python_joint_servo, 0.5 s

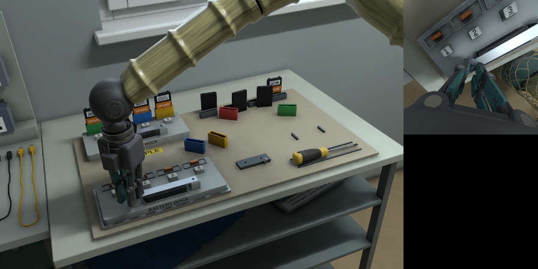R joints 120 -1 54 86 127 61 133, 727 199 79, 0 0 -100, -92 -40 1, 15. Torso joints 500. Base. Camera 71 503 667, 66 -52 -54, -64 -76 -5
arm.servo_j([2.086, -0.015, 0.934, 1.501, 2.224, 1.065, 2.322])
arm.gripper.move(0.015)
torso.move(0.500)
base.move(0.000, 0.000, 0.000)

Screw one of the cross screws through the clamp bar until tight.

arm.servo_j([1.980, 0.076, 1.089, 1.534, 2.038, 1.183, 1.302])
